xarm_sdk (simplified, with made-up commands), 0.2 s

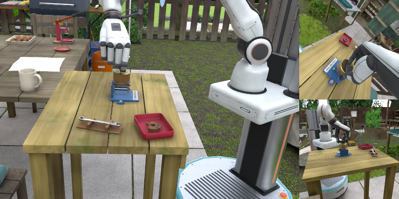R 607 -175 107, 0 0 -100, 35 94 0, 0, tips 25 53 154, 26 78 157, 9 62 100, -14 57 89, -30 56 80. Base. Camera 1139 784 477, -53 -75 -40, -83 55 6
arm.set_servo_cartesian([606.8, -175.3, 106.8, 179.8, 0.1, 159.6])
arm.set_gripper_position(0)
arm.move_thumb(24.6, 53.0, 154.2)
arm.move_index(26.4, 78.0, 156.8)
arm.move_middle(9.1, 62.2, 100.1)
arm.move_ring(-13.8, 56.9, 89.1)
arm.move_little(-30.3, 56.0, 80.2)
base.move(0.0, 0.0, 0.0)

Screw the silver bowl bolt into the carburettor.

arm.set_servo_cartesian([606.1, -176.7, 105.8, 179.8, 0.0, 142.1])
arm.move_thumb(25.4, 57.9, 152.8)
arm.move_index(27.1, 73.1, 154.3)
arm.move_middle(9.1, 62.2, 96.1)
arm.move_ring(-13.8, 57.9, 85.1)
arm.move_little(-29.4, 56.7, 77.1)
base.move(-0.1, -0.1, 0.0)
